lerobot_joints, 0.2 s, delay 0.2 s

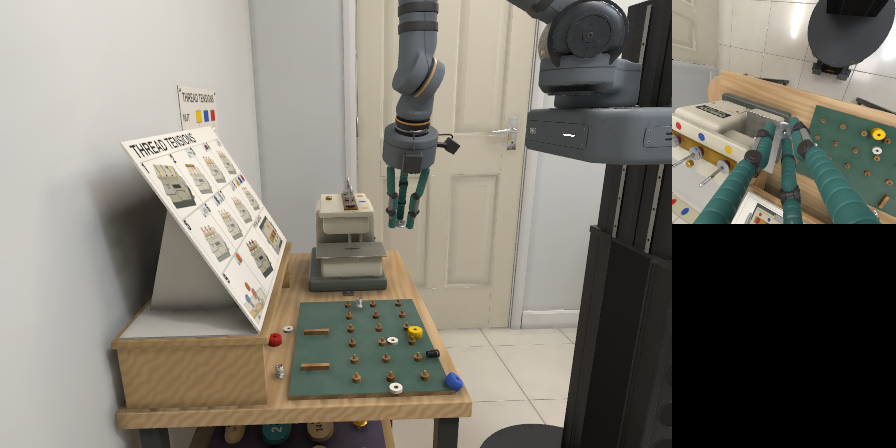R joints -48 65 42 140 -122 23 38, 410 -51 177, 3 -33 -94, -82 53 -21, 26. Torso joints 863. Base. Camera 561 832 413, -2 -96 -26, -100 2 -2
{"j1.pos": -48.0, "j2.pos": 64.8, "j3.pos": 41.9, "j4.pos": 139.6, "j5.pos": -121.5, "j6.pos": 22.8, "j7.pos": 38.1, "grip.pos": 20, "t1.pos": 862.6, "forward.pos": 0.0, "left.pos": 0.0, "turn_left.pos": 0.0}

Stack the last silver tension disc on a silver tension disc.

{"j1.pos": -40.9, "j2.pos": 49.3, "j3.pos": 31.6, "j4.pos": 139.6, "j5.pos": -89.1, "j6.pos": 33.0, "j7.pos": 2.1, "grip.pos": 13, "t1.pos": 862.0, "forward.pos": 0.0, "left.pos": 0.0, "turn_left.pos": 0.0}
